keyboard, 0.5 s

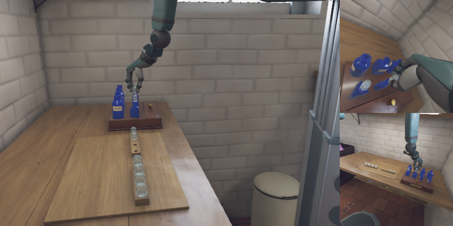R -142 220 1114, -4 100 3, -79 -5 61, 10, tips 15 35 124, 24 61 125, 6 60 125. Camera 1159, 0 28 96, 100 0 0

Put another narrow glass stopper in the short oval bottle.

> a1 f5 s1 e1 j1 x10 thumb 0 9 -3 index -1 -5 -3 middle -1 -5 -2
